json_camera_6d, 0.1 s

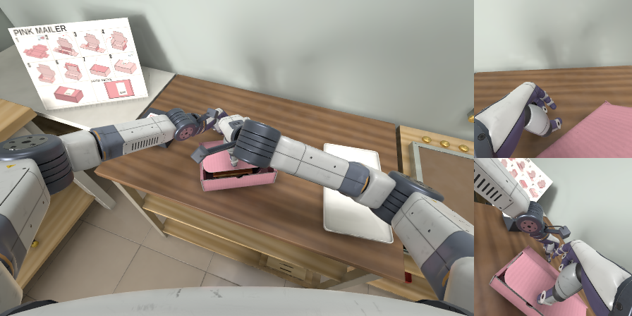R -23 -33 612, -6 41 91, -29 -88 38, 61, tips 15 -5 124, 15 98 125, 6 44 74, -10 40 66, -22 39 60. L -20 -96 802, 60 46 65, -13 86 -50, 10, tips 15 -29 124, 15 -65 126, 6 -43 74, -10 -40 66, -21 -39 59. Base. Head 0 55. Camera 657, 0 -58 -81
{"right": {"position": [-0.023, -0.033, 0.612], "rotation": [-0.953, 0.244, -0.178, -0.295, -0.879, 0.375], "gripper": 0.061, "thumb": [0.015, -0.005, 0.124], "index": [0.015, 0.098, 0.125], "middle": [0.006, 0.044, 0.074], "ring": [-0.010, 0.040, 0.066], "little": [-0.022, 0.039, 0.060]}, "left": {"position": [-0.020, -0.096, 0.802], "rotation": [0.787, -0.220, -0.577, -0.125, 0.858, -0.498], "gripper": 0.010, "thumb": [0.015, -0.029, 0.124], "index": [0.015, -0.065, 0.126], "middle": [0.006, -0.043, 0.074], "ring": [-0.010, -0.040, 0.066], "little": [-0.021, -0.039, 0.059]}, "base": [0.000, 0.000, 0.000], "head": [-0.001, 0.951]}

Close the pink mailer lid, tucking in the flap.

{"right": {"position": [-0.023, -0.033, 0.612], "rotation": [-0.953, 0.244, -0.178, -0.295, -0.879, 0.374], "gripper": 0.060, "thumb": [0.015, -0.004, 0.125], "index": [0.015, 0.099, 0.125], "middle": [0.006, 0.044, 0.074], "ring": [-0.010, 0.040, 0.066], "little": [-0.021, 0.039, 0.060]}, "left": {"position": [-0.020, -0.096, 0.802], "rotation": [0.787, -0.220, -0.576, -0.125, 0.858, -0.499], "gripper": 0.010, "thumb": [0.015, -0.028, 0.124], "index": [0.016, -0.065, 0.125], "middle": [0.006, -0.043, 0.074], "ring": [-0.010, -0.040, 0.066], "little": [-0.021, -0.039, 0.059]}, "base": [0.000, 0.000, 0.000], "head": [-0.001, 0.951]}
